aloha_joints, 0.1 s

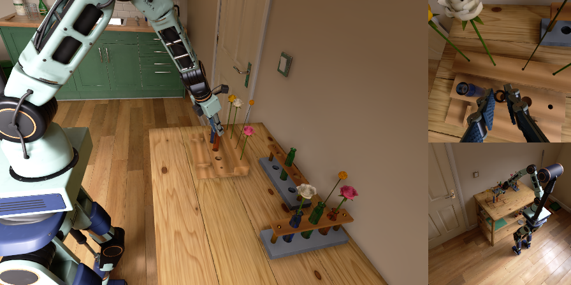R joints -2 34 28 114 118 -16 55, 548 238 977, 41 19 -89, 42 -91 0, 20. Torso joints 428. Base. Camera 319 -539 1491, 22 78 -58, 97 -21 9
[-0.035, 0.594, 0.486, 1.988, 2.051, -0.277, 0.963, 0.15, 0.428, 0.000, 0.000, 0.000]

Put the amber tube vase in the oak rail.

[-0.009, 0.584, 0.517, 1.988, 2.075, -0.294, 0.935, 0.09, 0.428, 0.000, 0.000, 0.000]
